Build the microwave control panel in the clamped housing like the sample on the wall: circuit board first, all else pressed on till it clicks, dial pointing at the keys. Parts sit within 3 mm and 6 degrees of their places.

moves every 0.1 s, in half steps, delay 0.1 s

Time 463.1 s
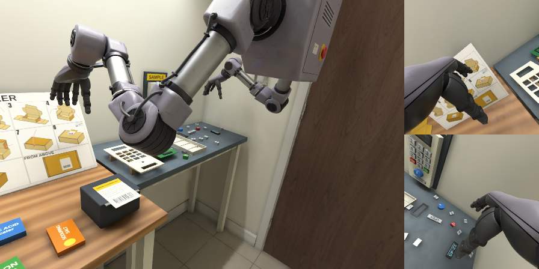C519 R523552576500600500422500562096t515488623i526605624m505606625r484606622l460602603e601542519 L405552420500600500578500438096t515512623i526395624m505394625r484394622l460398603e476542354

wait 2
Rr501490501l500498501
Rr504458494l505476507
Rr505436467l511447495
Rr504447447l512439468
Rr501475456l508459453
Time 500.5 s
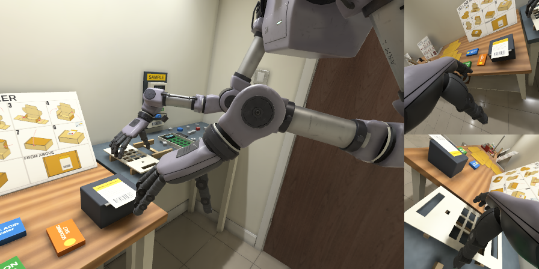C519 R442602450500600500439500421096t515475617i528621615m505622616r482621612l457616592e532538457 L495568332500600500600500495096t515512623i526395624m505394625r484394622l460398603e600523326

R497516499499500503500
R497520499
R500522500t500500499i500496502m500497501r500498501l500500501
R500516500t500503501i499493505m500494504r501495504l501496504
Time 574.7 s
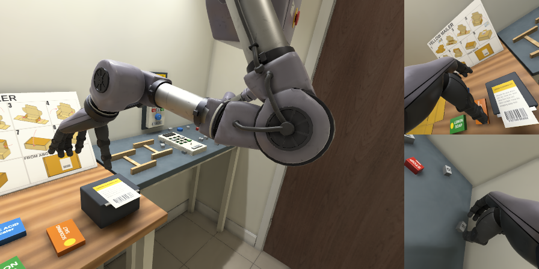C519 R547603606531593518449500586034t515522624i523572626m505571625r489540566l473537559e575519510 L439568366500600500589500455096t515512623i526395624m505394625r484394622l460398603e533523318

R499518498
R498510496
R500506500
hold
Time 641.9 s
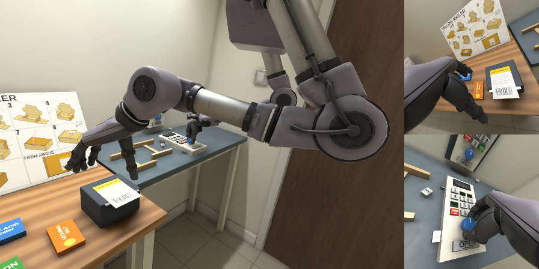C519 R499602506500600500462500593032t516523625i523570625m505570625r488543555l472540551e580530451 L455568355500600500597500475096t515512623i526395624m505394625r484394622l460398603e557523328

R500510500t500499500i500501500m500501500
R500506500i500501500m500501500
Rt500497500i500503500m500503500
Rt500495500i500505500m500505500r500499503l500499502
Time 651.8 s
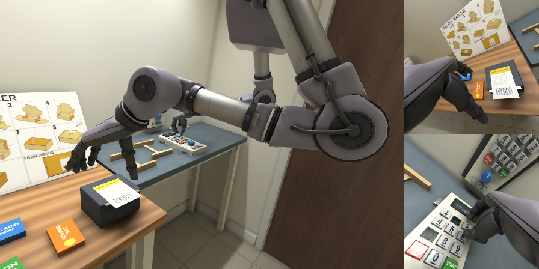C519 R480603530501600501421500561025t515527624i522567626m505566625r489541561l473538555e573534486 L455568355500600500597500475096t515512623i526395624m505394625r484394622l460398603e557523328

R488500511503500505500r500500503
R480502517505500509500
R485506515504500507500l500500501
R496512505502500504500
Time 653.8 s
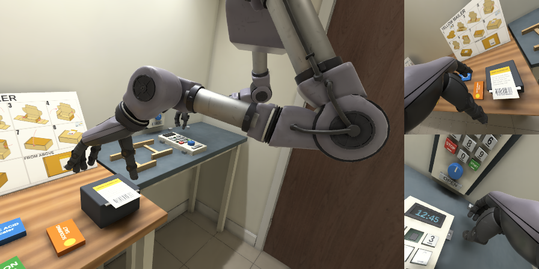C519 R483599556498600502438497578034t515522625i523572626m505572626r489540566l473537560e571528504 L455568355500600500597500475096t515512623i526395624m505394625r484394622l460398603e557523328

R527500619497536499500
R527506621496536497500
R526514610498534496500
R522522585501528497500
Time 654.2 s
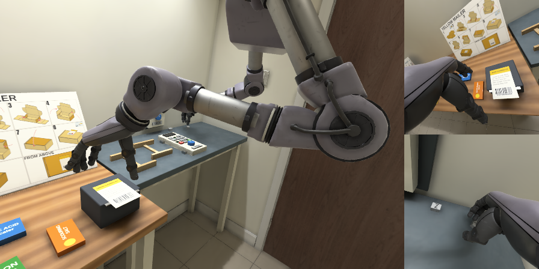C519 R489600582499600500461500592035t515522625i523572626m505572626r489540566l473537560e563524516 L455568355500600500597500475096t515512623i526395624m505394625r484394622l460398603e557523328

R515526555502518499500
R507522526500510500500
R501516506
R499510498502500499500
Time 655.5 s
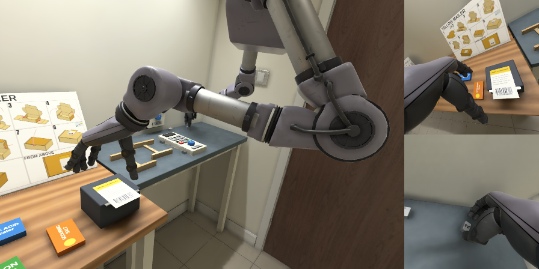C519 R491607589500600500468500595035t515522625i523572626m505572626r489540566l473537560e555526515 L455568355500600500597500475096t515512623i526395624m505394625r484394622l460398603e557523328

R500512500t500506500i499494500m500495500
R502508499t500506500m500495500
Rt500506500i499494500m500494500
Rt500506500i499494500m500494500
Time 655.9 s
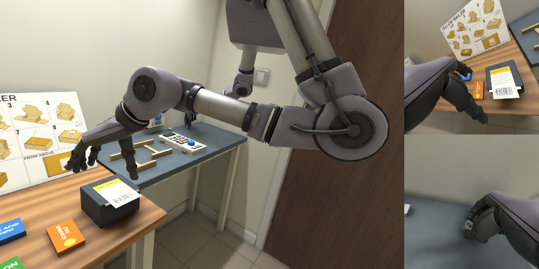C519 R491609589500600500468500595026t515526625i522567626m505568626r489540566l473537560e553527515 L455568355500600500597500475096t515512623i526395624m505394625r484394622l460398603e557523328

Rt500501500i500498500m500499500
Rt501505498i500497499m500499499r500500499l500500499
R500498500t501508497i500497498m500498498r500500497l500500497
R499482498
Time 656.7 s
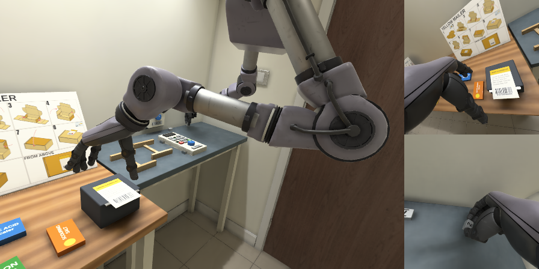C519 R490602586500600501472499596020t515530624i522565626m505565625r489540562l473537556e559525516 L455568355500600500597500475096t515512623i526395624m505394625r484394622l460398603e557523328

R473486388497548499500
R469498376497552499500r500501498l500501498
R471500380500554500500
R472502377500554500500
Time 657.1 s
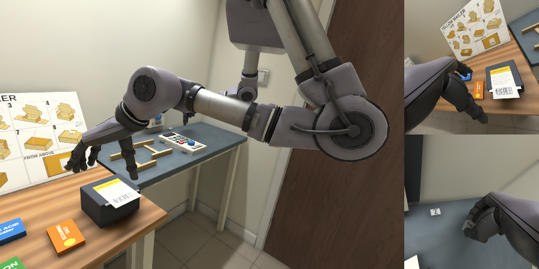C519 R485597564500600500505500600020t515529624i522564626m505564625r489540559l473538554e556533502 L455568355500600500597500475096t515512623i526395624m505394625r484394622l460398603e557523328

R469502376499554498500i500495499r500501499l500501499
R470504378499554498500
R471506384499550498500
R477512408499538498500
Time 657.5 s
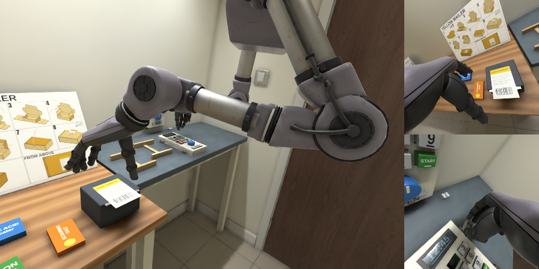C519 R479597539499600500544500590020t515529624i522564626m505564625r488542558l473539553e543541480 L455568355500600500597500475096t515512623i526395624m505394625r484394622l460398603e557523329

R484516439499526498500
R492514472500514500500
R497512490
R499510498
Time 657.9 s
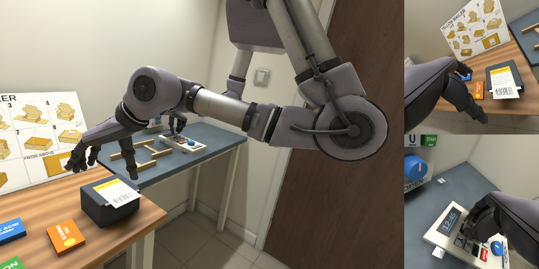C519 R476600524500600501562499579020t515529624i522564626m505564625r488542558l473539552e534541470 L455568355500600500597500475096t515512623i526395624m505394625r484394622l460398603e557523328

R500506500497500499500
hold
hold
hold
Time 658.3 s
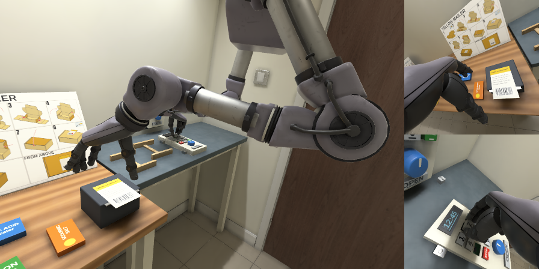C519 R476601524500600500562500578020t515529624i522564626m505564625r488542558l473539552e533541470 L455568355500600500597500475096t515512623i526395624m505394625r484394622l460398603e557523328

R500506500504500498500
R499510498507500496500t500506499i500496499m500497499
R501510497t500502500i500499500m500499500
R500508500502500499500t500499500i500501500m500501500
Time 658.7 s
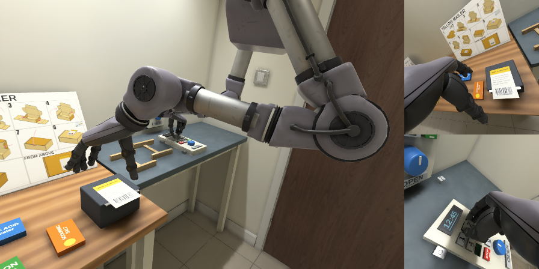C519 R476603524502600502562497578020t515529624i522564626m505564625r488542558l473539552e533541469 L455568355500600500597500475096t515512623i526395624m505394625r484394622l460398603e557523328

R501508502
R500506500t500499500i500501500m500501500
Rt501499500i500501500m500501500
Rt501496500i500503500m500503500
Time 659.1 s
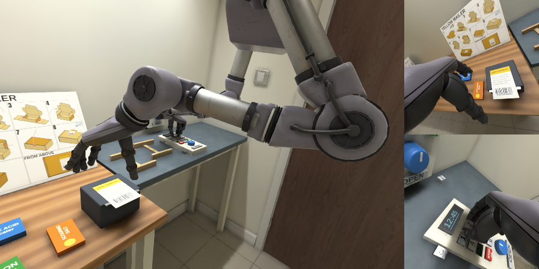C519 R476604524502600503562497578023t514528624i522566626m505566626r488542558l473539552e532541469 L455568355500600500597500475096t515512623i526395624m505394625r484394622l460398603e557523328

R500506500t501495500i500504500m500504500
R500504500t501494500i500503500m500503500
R502498499
R502492499t502494501
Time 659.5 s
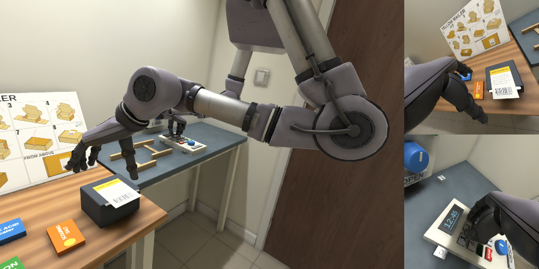C519 R476604524502600503562497578029t514526623i522569626m505570626r488542558l473539552e532541469 L455569355500600500597500475096t515512623i526395624m505394625r484394622l460398603e557523328

Rt501498501i500501500r500500501l500500501
Rt500501501r500499504l500499504
Rt499503500i500500499r500499505l500499505
Rr500499505l500499505
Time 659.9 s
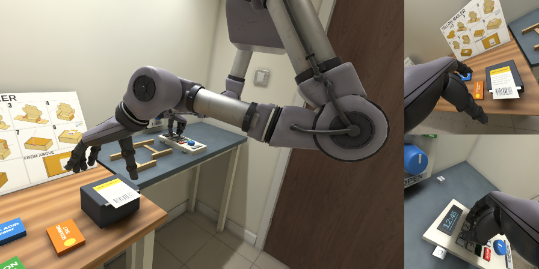C519 R476603524502600503562497578033t516522625i523570626m505570626r488542559l473539554e533541469 L455568355500600500597500475096t515512623i526395624m505394625r484394622l460398603e557523328

R502500504r500499505
R513500516502500499500m500499500l500500502
R523502526504500498500l500500501
R519506519
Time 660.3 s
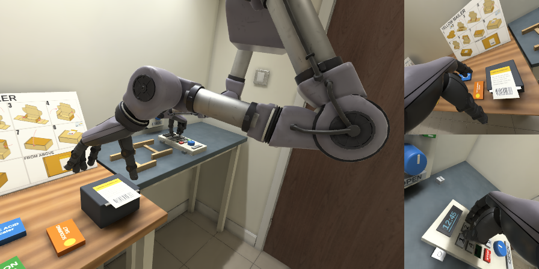C519 R477603526502600503562496578030t515524624i522569625m505570626r489540565l473538559e533541470 L455568355500600500597500475096t515512623i526395624m505394625r484394622l460398603e557523328

R508512507
R504516500
R508520498
R510520497t501501500
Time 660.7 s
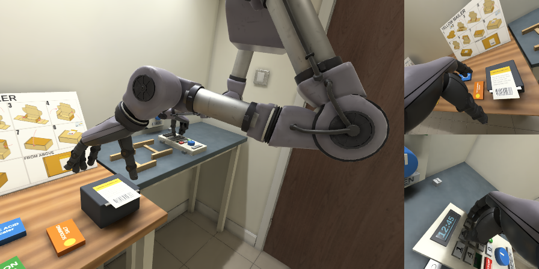C519 R479604529502600504562495578031t514524624i523570625m505569626r489540566l473538559e535541472 L455568355500600500597500475096t515512623i526395624m505394625r484394622l460398603e557523328

Rt502501501
Rt502502501
hold
R509516495t503502501
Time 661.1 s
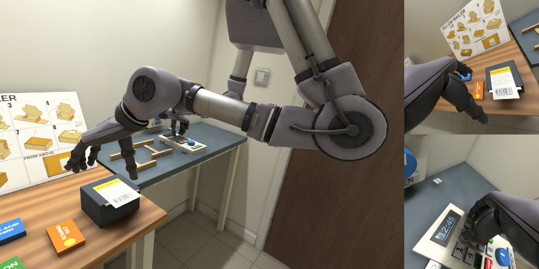C519 R479604529501600504562496578031t514523624i523570625m505569626r489540566l473538559e536541472 L455569355500600500597500475096t515512623i526395624m505394625r484394622l460398603e557523328

R504504495
R501490497502500495500t503500500i500502500m500502499
R497480499502496495500m500503500
R496476505501488497500t499498500
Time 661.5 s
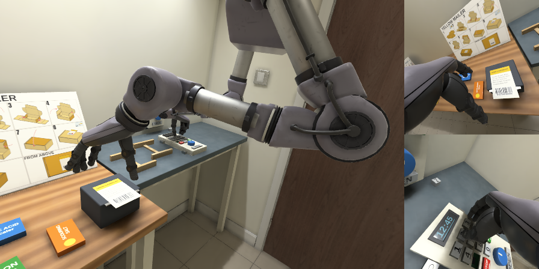C519 R480601528503600504561495579032t517524625i523571625m505570625r489540566l473538559e536542472 L455568355500600500597500475096t515512623i526395624m505394625r484394622l460398603e557523328

R495486512499466494500t498498500
R493494517497442490500
R491498521498428488500
R490498523500418487500
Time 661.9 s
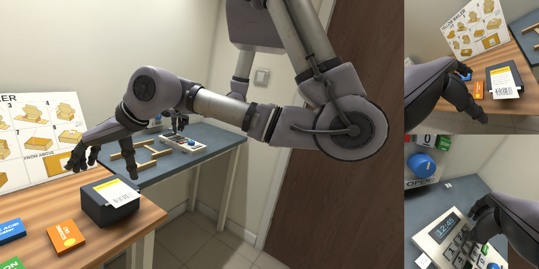C519 R478599531507600504535494594035t515522625i523571625m505572626r489540566l473538559e539542472 L455568355500600500597500475096t515512623i526395624m505394625r484394622l460398603e557523328

R491500525502414486500
R491500525502412486500
R490500523504412486500
R490500523508414489500
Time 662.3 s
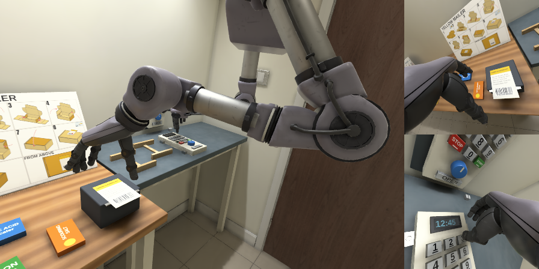C519 R476599537514598513463493593035t515522625i523571625m505572626r489540566l473538559e553540477 L455568355500600500597500475096t515512623i526395624m505394625r484394622l460398603e557523328

R492500523509416491500
R492500523510414493500
R493500522511414494500
R494500523512414496500
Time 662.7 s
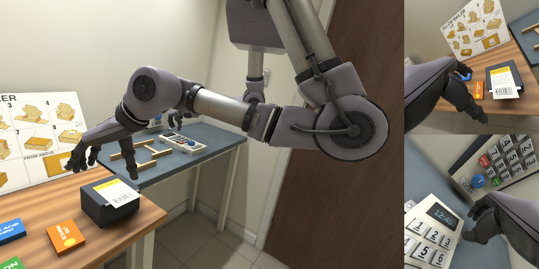C519 R474599542510596527420492559035t515522625i523571625m505572626r489540566l473538559e562538483 L455568355500600500597500475096t515512623i526395624m505394625r484394622l460398603e557523328

R495500525513412500500
R495500525514416502500
R496500522513426502500
R497500520508436503500
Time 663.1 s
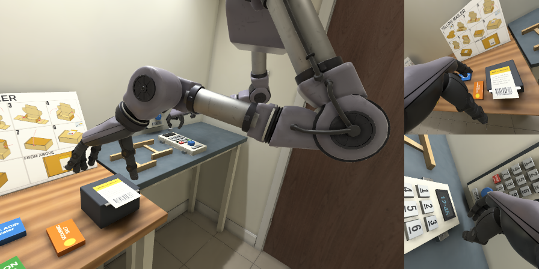C519 R473600547491592538400490500035t515522625i523571625m505572626r489540566l473538559e570531497 L455568355500600500597500475096t515512623i526395624m505394625r484394622l460398603e557523328

R499500519506440503500
R498500517506444503500
R498500517507446505500
R496500518505446504500
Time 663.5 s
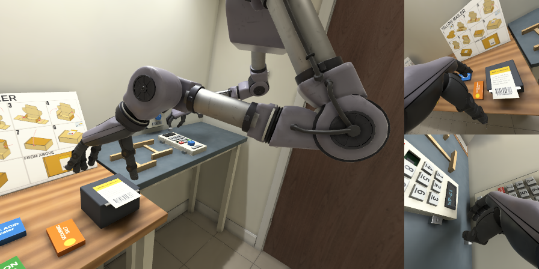C519 R471600551472589536411490456035t515522625i523571625m505572626r489540566l473538559e571523512 L455568355500600500597500475096t515512623i526395624m505394625r484394622l460398603e557523328

R496500522503444505500
R492496527504446507500
R489494526501462506500
R488496524499482503500
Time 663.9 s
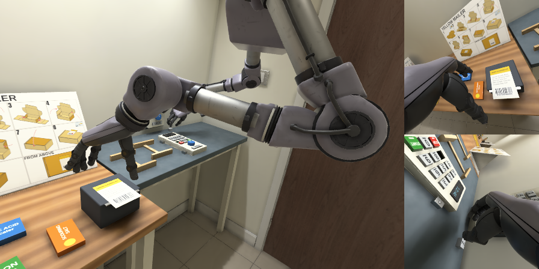C519 R470600556456586527434489426035t515522625i523571625m505572626r489540566l473538559e564516525 L455568355500600500597500475096t515512623i526395624m505394625r484394622l460398603e557523328

R490500523
R491500525
R490500528
R489500526
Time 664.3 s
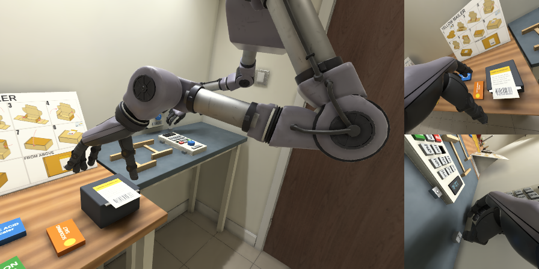C519 R467599562455586524437488423035t515522625i523571625m505572626r489540566l473538559e555516528 L455568355500600500597500475096t515512623i526395624m505394625r484394622l460398603e557523328

R491508525
R491518525
R492526520
R495528512500500500500
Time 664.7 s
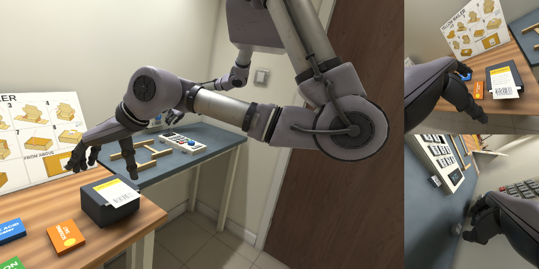C519 R465602567454586524437488423035t515522625i523571625m505572626r489540566l473538559e549517528 L455568355500600500597500475096t515512623i526395624m505394625r484394622l460398603e557523328

R498524505
R499516503
R500510500
R500506500
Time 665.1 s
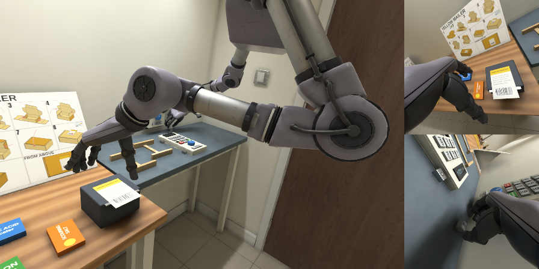C519 R465606568454586524437488423035t515522625i523571625m505572626r489540566l473538559e541519527 L455568355500600500597500475096t515512623i526395624m505394625r484394622l460398603e557523328

hold
hold
hold
R503506501500498500500
R503512501500496500500
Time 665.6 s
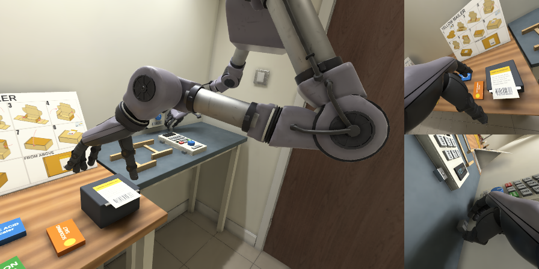C519 R465607568454586524437488423035t515522625i523571625m505572626r489540566l473538559e540519526 L455568355500600500597500475096t515512623i526395624m505394625r484394622l460398603e557523328

R500516500
R498516501t500503500i500499501m500498500
R500512500t500506500i500496501m500494500
R500506500t500506500i499492500
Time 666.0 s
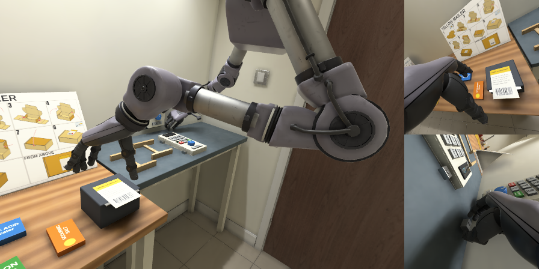C519 R465610568454586523439488422034t515522625i523571625m505572626r489540566l473538559e534519526 L455568355500600500597500475096t515512623i526395624m505394625r484394622l460398603e557523328

Rt500506500m500494500
Rt500505500i499494500m500494500
Rt500503499i500498499m500498499
Rt501507498i500496499m500498498r500500498l500500499
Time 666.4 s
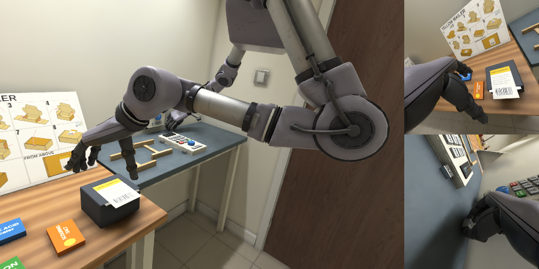C519 R465611568454586523439488422021t515528625i522564626m505564626r489540566l473538559e533519526 L455568355500600500597500475096t515512623i526395624m505394625r484394622l460398603e557523328

Rt501508497m500498498r500500497l500500497
R501488502t501509498i500495499m500496499
R500478500500502500500t500507498r500500497
R505474497500508500500r500500497l500500498
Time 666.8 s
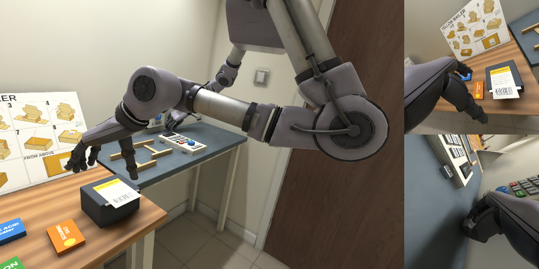C519 R465610568454586523439488422020t515529624i522565626m505565625r489540563l473538557e535519526 L455568355500600500597500475096t515512623i526395624m505394625r484394622l460398603e557523328

R508478494500518500500l500500498
R512488489500534500500m500497499r500500497l500500498
R517496484500548500500
R519500481501550502500t501508499r500501498l500501498
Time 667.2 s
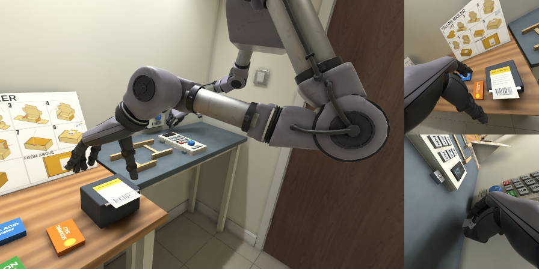C519 R467605568459586529428489432020t514529624i522564625m505564625r489540560l473538554e550519526 L455568355500600500597500475096t515512623i526395624m505394625r484394622l460398603e557523328

R518500484501548502500
R513500486501544502500
R511498490501540502500t502508498r500501499l500501499
R511498490503538501500
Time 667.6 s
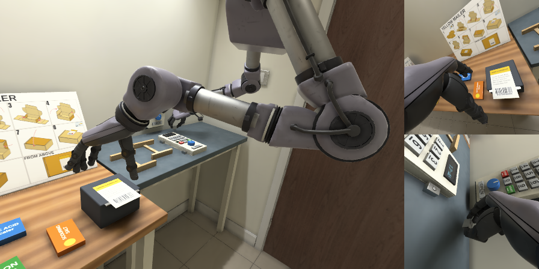C519 R472605565473586542407488464020t515529625i522564625m505564625r488541558l473539553e565524515 L455568355500600500597500475096t515512623i526395624m505394625r484394622l460398603e557523328

R511500492503536501500
R511502490503536501500
R511502492503536501500
R511504490503536501500
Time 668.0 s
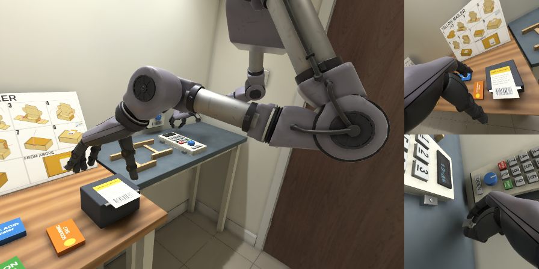C519 R474605563485586548401488490020t515529625i522564626m505564625r488542557l472540552e567530504 L455568355500600500597500475096t515512623i526395624m505394625r484394622l460398603e557523328

R512504489502540499500
R514504488502548499500
R517502489501554502500
R517500489501558502500
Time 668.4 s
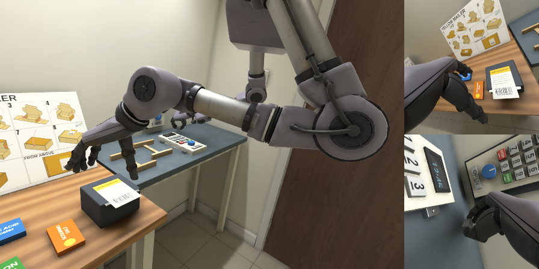C519 R478605560501586551403489521020t515529625i522564626m505564625r488542557l472540552e566533497 L455568355500600500597500475096t515512623i526395624m505394625r484394622l460398603e557523328

R519498488500560500500
R519498488502560499500
R519500490502560499500
R519502490500560500500
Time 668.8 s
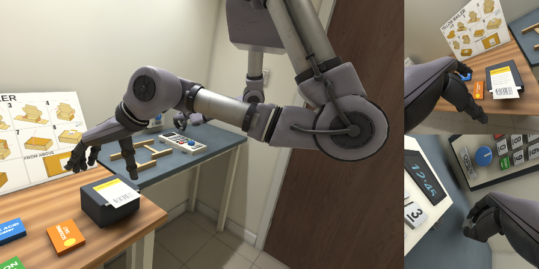C519 R483605558522586546421488560020t515529625i522564626m505564625r488542557l472540552e560537489 L455568355500600500597500475096t515512623i526395624m505394625r484394622l460398603e557523328

R519504488499558498500
R517510489501552497500
R514518493501540497500
R507522496499522498500
